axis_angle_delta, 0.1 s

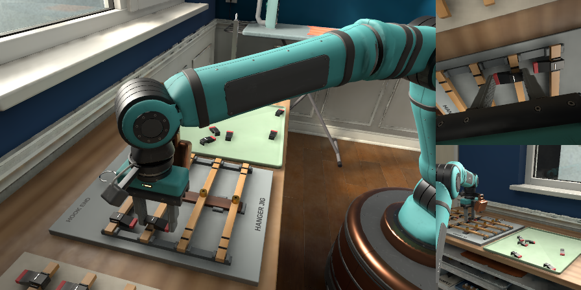R 875 408 52, 0 0 -100, 99 -12 0, 49. Base. Camera 738 763 467, 7 -83 -55, -99 -12 4

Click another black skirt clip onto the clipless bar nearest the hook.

position: 0.0 0.0 -0.4; gripper: 3.9
base: 0.0 0.0 0.0
